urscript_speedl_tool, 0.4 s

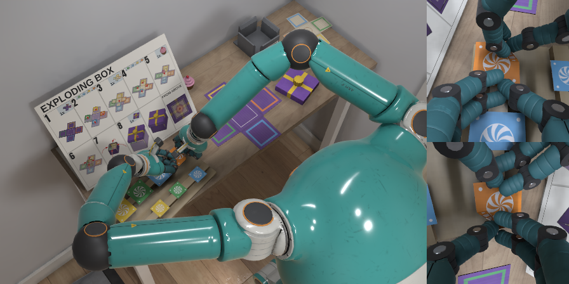R -87 1194 709, -27 93 25, -70 -37 61, 0, tips 0 -8 145, 12 4 146, -12 3 146. L -131 1202 675, 44 73 52, 75 1 -66, 0, tips 0 8 145, 12 -2 146, -12 2 140. Base. Camera 2021, 0 85 52, 100 0 0

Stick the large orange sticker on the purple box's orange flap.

speedl(in_tool([-0.001, 0.001, -0.001, 0.00, 0.00, 0.00]), a=5) # right
rq_move(255) # right
set_thumb([0.000, 0.000, 0.000]) # right
set_index([0.000, 0.000, 0.000]) # right
set_middle([0.000, 0.000, 0.000]) # right
speedl(in_tool([-0.001, -0.001, 0.002, 0.00, 0.00, 0.00]), a=5) # left
rq_move(255) # left
set_thumb([0.000, 0.000, 0.000]) # left
set_index([0.000, 0.000, 0.000]) # left
set_middle([0.000, 0.000, 0.000]) # left
set_base([0.000, 0.000, 0.000])
